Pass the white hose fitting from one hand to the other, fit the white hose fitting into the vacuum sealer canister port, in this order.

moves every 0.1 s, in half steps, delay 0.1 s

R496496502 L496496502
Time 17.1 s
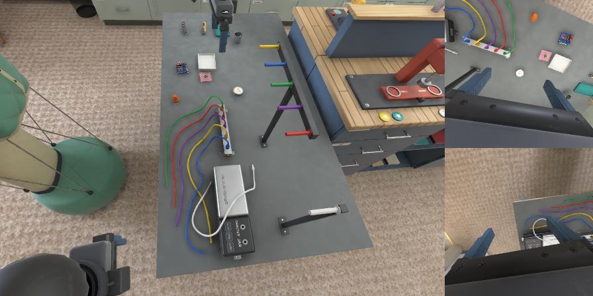C563 R461615238500600500479500598110e346566185 L504607406500600500479500598110e404569483

R496496502 L498498500
R496496502498498498496 L498500498498498500485
R498500508496492494500 L500506488496492502500
R503504518494486490493 L501514476492484504481
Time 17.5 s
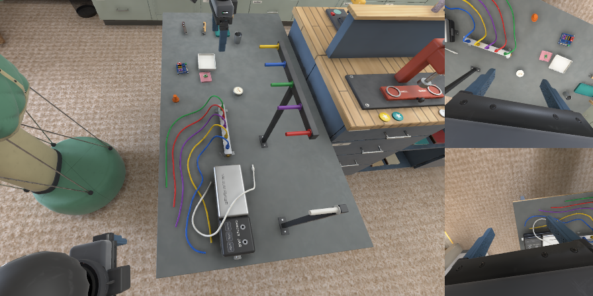C563 R461615239502600499476502597106e346566185 L505608405499600499476501597095e404570483

R507506526492480484500 L505526460488476504500
R511508532489476480494 L509532452484470506481
R511510536487474478500 L508534446482468507500
R511510538485472478495 L508536444482466507481e523536459
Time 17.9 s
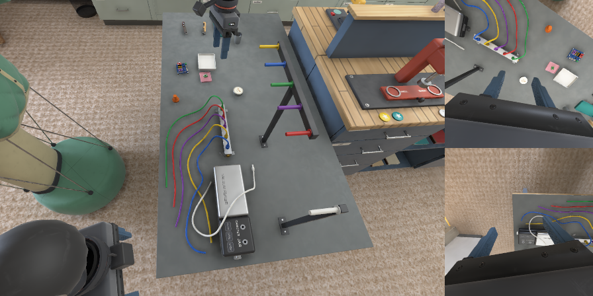C563 R464618245515599492461513591096e346566185 L507615395496599488457509590057e408577478

R511510540487472478500 L508536444482466507500
R511508540487472476495 L510534444482466507493
R513508538487472476500 L512538440482466509500
R513508538487470478495 L514540430480466507500
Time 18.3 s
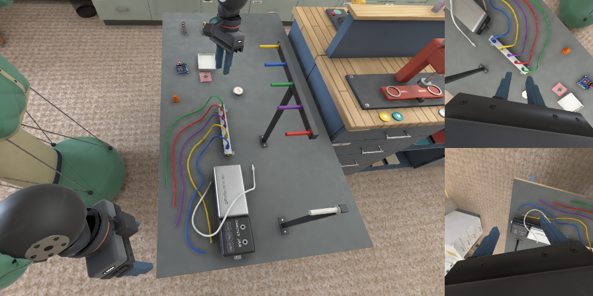C563 R468621254533593488447529579086e347566185 L510623382495596474435516574030e411584473

R513508540487472478500 L516546422480466507500e523548447
R511508540487472478495 L516550418482466507500e522546441
R511506540487472478500 L518550413482468507500e520546435
R511508540487472478495 L518552413482468507500
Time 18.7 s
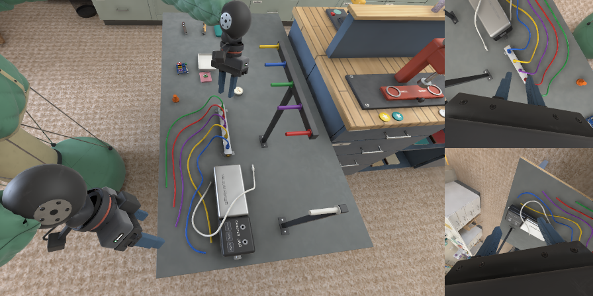C563 R471623262550586488437546563076e348567185 L514635364498592460417521553030e414592464

R511508540487472478500 L517550411482466507500
R511506542487472476495 L519548411482466507500
R511508542487470476500 L522548415482466507500
R511508542487472478495 L528542421482466507500e510546426
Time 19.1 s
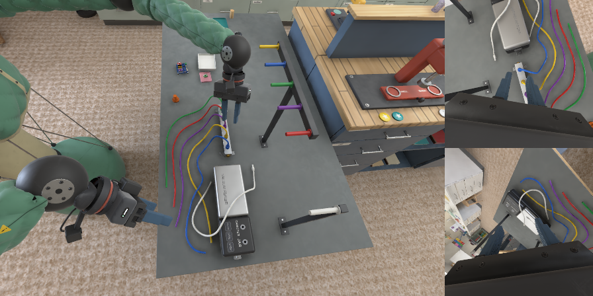C563 R474626271566575492435562544066e350569186 L519646345503586449406520528030e417603453

R511506542487472478500e522492507 L536534431482466505500e510538424
R509506544487472478495 L544522445482466505500e508536422
R507510544487470478500 L551520455482466507500e506534418
R509502544487472476495 L555510458482466507500
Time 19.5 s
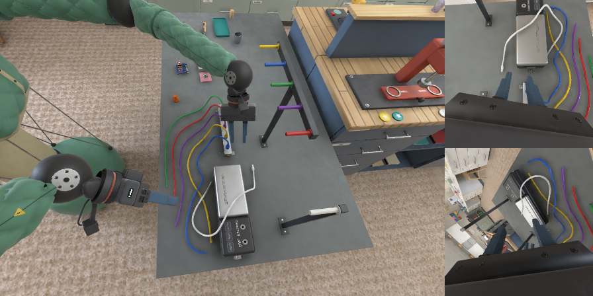C563 R478628280577563501438575524056e353569186 L529653332513579440401516501030e419608440

R509506544487472476500 L555512460482466505500
R509506542487472478495 L555510462482466505500
R509506544487470478500 L549524465482466507500
R507506544487470478495 L539544467484466506500
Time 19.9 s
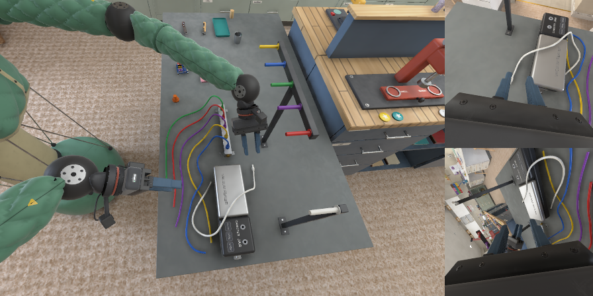C563 R480630289585550512449586504046e356571187 L541657323524572435404509475030e419613426

R507506546487472478500 L527562471484468504500
R507506546487472478495 L517574475486470504500
R507506546487472478500 L510568486488476502500
R507506544487472476497 L500550490492486502500
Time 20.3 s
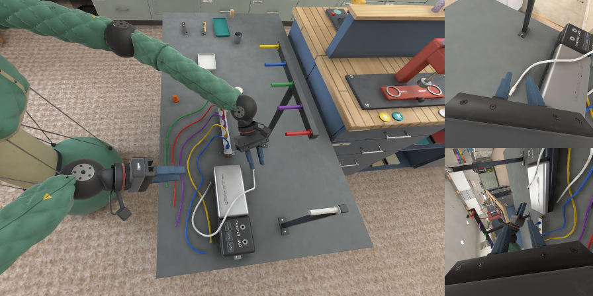C563 R483632299588539526464592486036e361573188 L546673317534567434411501455030e417623418

R505506538489474480500 L498524500496492500500
R503504532490478484500 L496506500
R501500522494484488500
R498498512498492492500 L494494504
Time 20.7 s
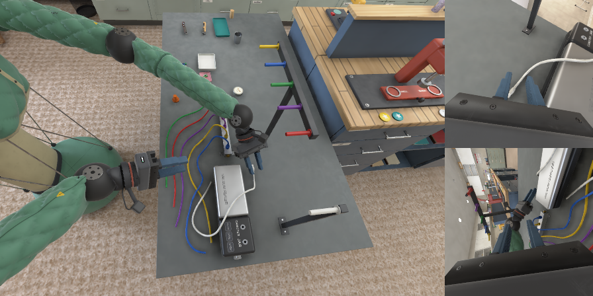C563 R484634306588530538479594474033e364576189 L546677316536566434413500452030e416626417

R498496504 L494496504
hold
hold
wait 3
R494492500
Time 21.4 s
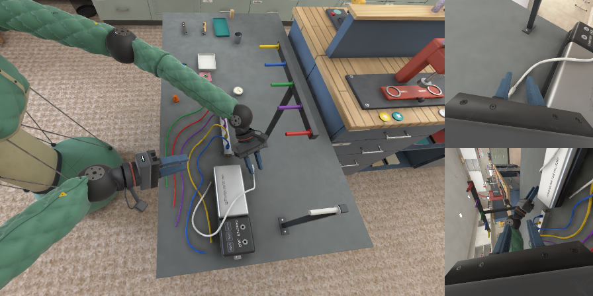C563 R484634306588529539480595474033e364577189 L546677316537566434413500451030e416626417

hold
hold
R496494502
hold
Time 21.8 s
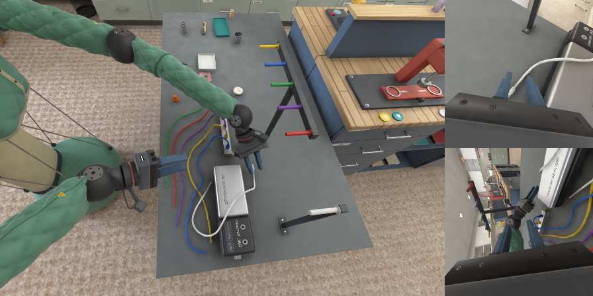C563 R484634306588529539480595474033e364577189 L546677316537566434413500451030e416626417

L494494504500500500497
L494498502
L494502502e495500460
R498496500 L494512500500498498500
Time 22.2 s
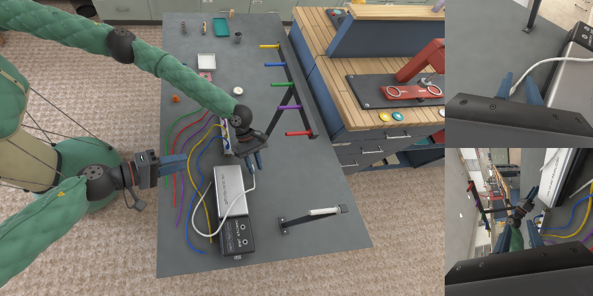C563 R484634306588529539480595474033e364576189 L546678316536566434413500452027e416626417

L494520502
L494524502500498500500
L494518502
L494510502
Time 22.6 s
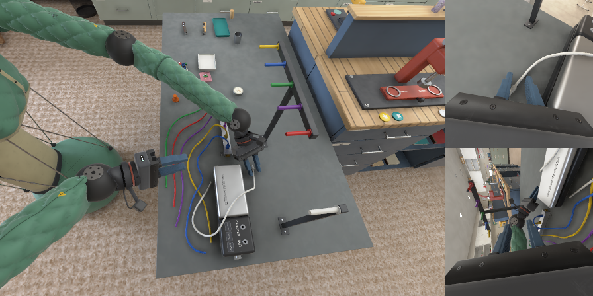C563 R484634306588529539480595474033e364576189 L546683316537566434413500450027e416628415

L494504502
hold
hold
hold
L494498502502500500473
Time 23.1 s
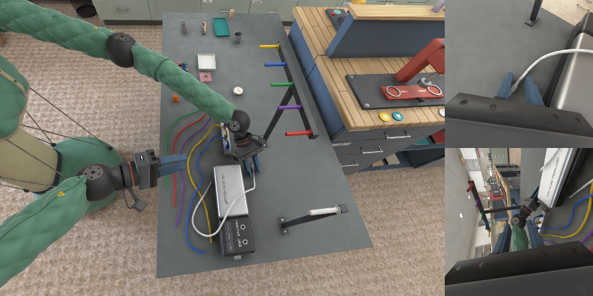C563 R484634306588529539480595474033e364576189 L546684316538565434413500450027e416629415

hold
hold
hold
hold
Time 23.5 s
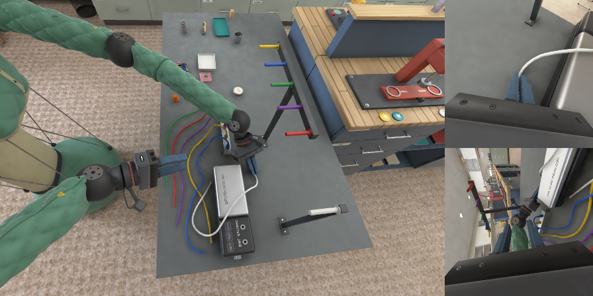C563 R484634306588529539480595474033e364576189 L546684316537566435413500450004e416629414

hold
hold
hold
L492498506502502500500
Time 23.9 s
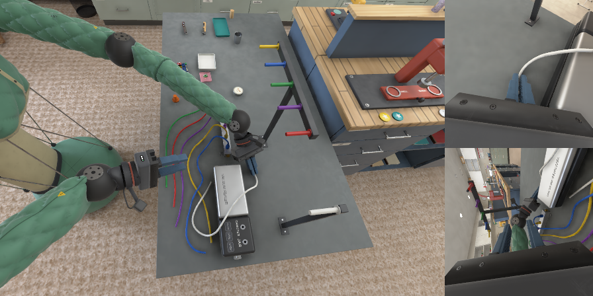C563 R484634306588529539480595474033e364576189 L546684316537566435413500450004e416629415

L490498516506504502500
L485498540514508508500
L480498565520512511500
R496494502 L476500581526514513500
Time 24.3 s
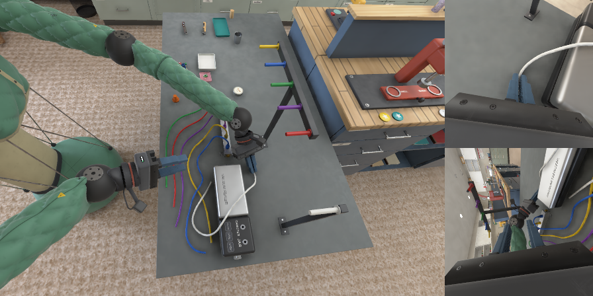C563 R484634306588529539480595474033e364576189 L544684322531573439410500456005e416626417

L476500585528516513500
L474502587534516515500
L472500583530516513500e501474480
R498496500 L470500585532516511500
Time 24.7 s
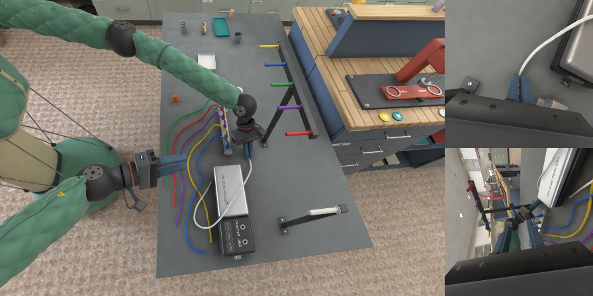C563 R484634306588529539480595474033e364577189 L540685338517587453406500466004e418620422

R498496502498500500500 L472502587532518509500
L470502579532518509500
L472502573530514509500
L477502549520510505500
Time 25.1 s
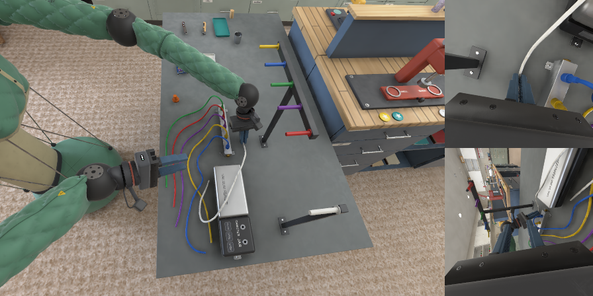C563 R484634306587529539480594473033e364576189 L535685355507595471403500478004e418615429

L485502528512506504528
L492502514506502502500
hold
hold
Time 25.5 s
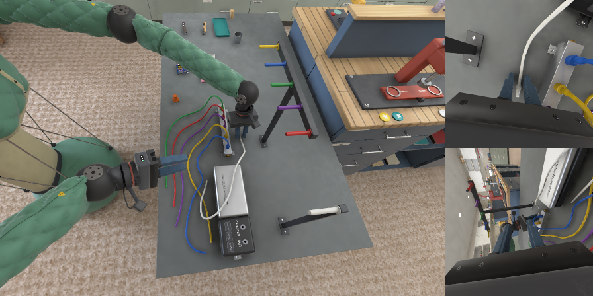C563 R484634306587529539480594473033e364576189 L534685359505597476402500480032e419614430

L492498500
L492490500
L494482502502502500500
L492474514510504502500
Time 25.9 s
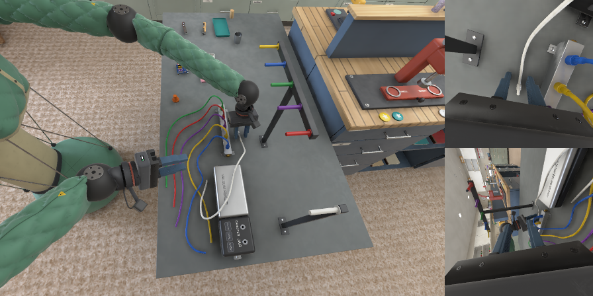C563 R484634306587529539480594473033e364576189 L534684359505597477402500481032e419614431

L491476526518504503500e499484450
L489486540526506503500e500484446
L487492546530510503500
L487496536524508503500
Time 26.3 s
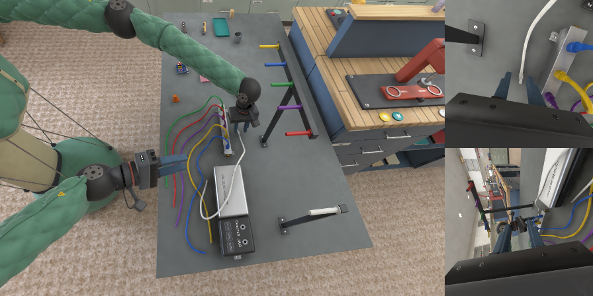C563 R484634306588529539480594473033e364576189 L532682366501600494401501486032e419608428

L493496522514504504500
L494498510
L494498504
hold
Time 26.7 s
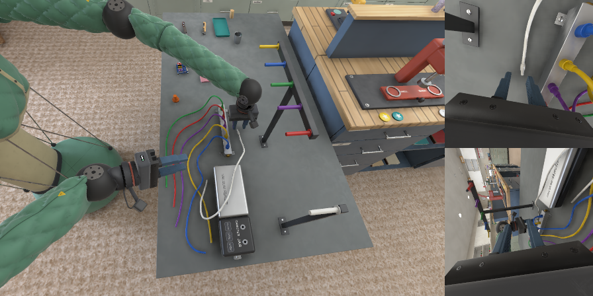C563 R484634306587529539480594473033e364576189 L532682369500600500401500487032e419608427

hold
L496496502
hold
L494498502500496498495
L492502500500488498500
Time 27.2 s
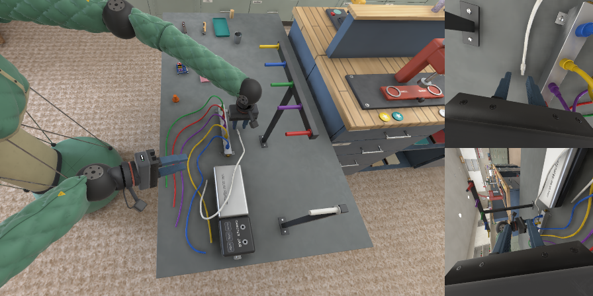C563 R484634306587529539480594473033e364576189 L532682369500600500401500487032e419607427

L490506498500480500490
L488510496500474500500
L488510498500478500500
L492510500
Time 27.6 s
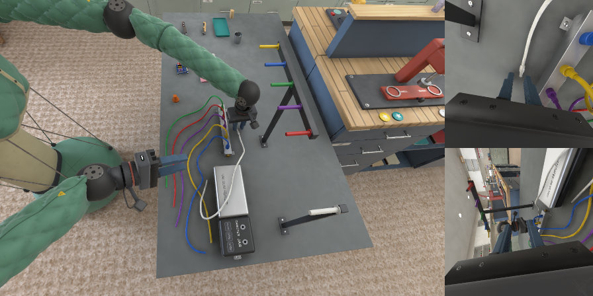C563 R484634306587529539480594473033e364576189 L530684368500600500404500472022e419609428

hold
L496500500
hold
L494496502500500498478
